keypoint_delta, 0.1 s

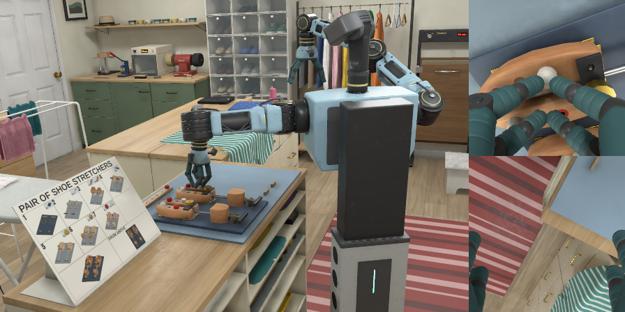R 274 309 1901, -1 100 1, -100 -1 -9, 112, tips 19 -66 131, 19 66 131, -19 66 131, -19 -66 131. L -170 644 1665, -9 99 -8, 73 1 -68, 4, tips 18 10 129, 19 -10 130, -19 -7 130, -19 7 130. Base. Camera 1605, -2 31 95, 100 5 0

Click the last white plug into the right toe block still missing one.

R498500501501500500501501500i500500500m500500500r500500500 L500503502495500499501500493t501497499i500508497m500506497r500494497 B500500500
